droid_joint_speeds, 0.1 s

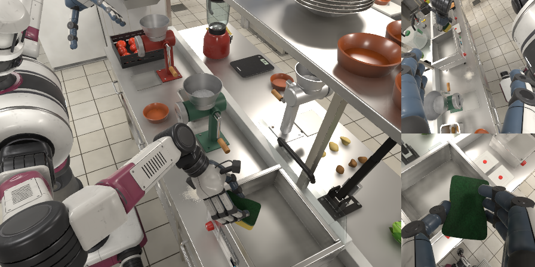R joints 167 59 14 125 70 74 -3, 486 -478 364, 47 -50 -73, -62 -78 13, 46, tips 0 -34 146, 23 24 146, 0 30 147, -23 29 147. L joints 145 55 86 118 -26 -56 40, 305 45 615, 5 -82 -57, -87 25 -43, 126, tips 0 76 145, 23 -74 147, 0 -74 147, -23 -74 147. Torso joints 338. Camera 248 -773 1020, 29 62 -73, 91 -42 0

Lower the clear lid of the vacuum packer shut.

[-0.14, 0.41, 0.49, 0.11, -0.10, 0.51, -0.15, 0.75, 0.000, 0.000, 0.000, 0.000, 0.000, 0.000, 0.000, 0.000, 0.000, 0.000, 0.000, 0.000, -0.01, 0.06, -0.01, 0.06, -0.01, 0.01, -0.01, 0.00, 0.000, 0.000, 0.000, 0.000, 0.000, 0.000, 0.000, 0.000, 0.000, 0.000, 0.000, 0.000, 0.015]
